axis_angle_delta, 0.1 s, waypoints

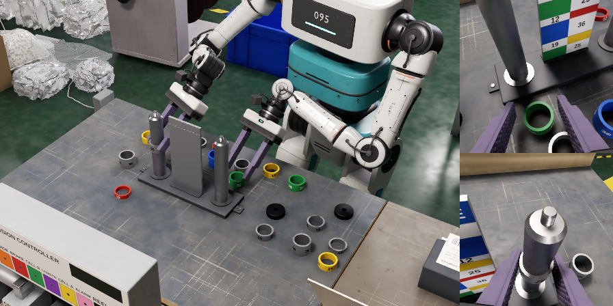R 549 -227 126, 69 -13 -71, -19 -98 0, 46. L 411 -47 50, 71 -1 -71, -2 -100 0, 62. Base. Camera 1425 889 1187, -57 -54 -62, -69 72 1

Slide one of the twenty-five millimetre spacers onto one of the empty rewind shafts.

right position: -0.1 0.0 -6.4; rotation: 0.57 -0.76 0.32 0.1; gripper: 4.0
left position: 0.0 0.0 0.0
